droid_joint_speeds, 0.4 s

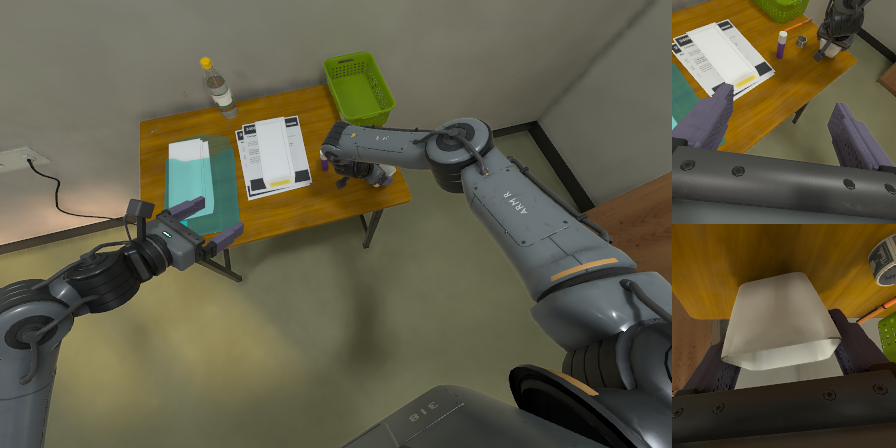R joints 73 19 -113 50 -77 -30 -149, 573 -373 815, 11 -63 -77, 99 17 0, 83. L joints 30 44 -27 118 -60 -13 -115, 508 91 1069, 42 -73 -53, -87 -50 0, 94. Torso joints 467. Base. Camera 210 -26 1574, 32 -17 -93, -46 -89 0

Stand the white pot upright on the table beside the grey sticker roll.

[-0.08, -0.08, -0.06, -0.16, 0.11, 0.04, -0.06, 0.17, 0.00, 0.00, 0.00, 0.00, 0.00, 0.00, 0.00, 0.00, 0.000, 0.000, 0.000, 0.000]
